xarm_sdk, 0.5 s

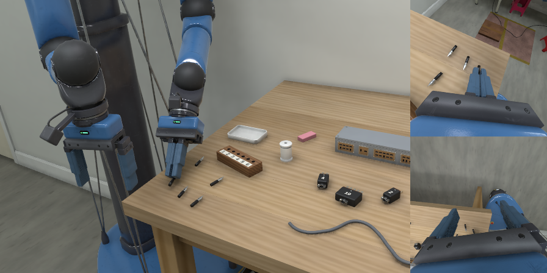R 405 -333 110, 4 -1 -100, -88 -47 -3, 94. L 374 -162 28, 34 -62 -71, -89 -46 -1, 5. Camera 1086 -644 539, -69 57 -45, 67 73 -12
right.set_servo_cartesian([404.6, -333.1, 110.1, -178.4, -1.7, -62.2])
right.set_gripper_position(850)
left.set_servo_cartesian([373.6, -162.3, 27.7, -178.8, -44.9, -63.3])
left.set_gripper_position(46)

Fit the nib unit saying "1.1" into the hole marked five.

right.set_servo_cartesian([404.5, -332.9, 110.5, -178.4, -1.7, -62.2])
left.set_servo_cartesian([392.6, -126.6, 55.6, -145.6, -27.1, -106.8])
left.set_gripper_position(2)
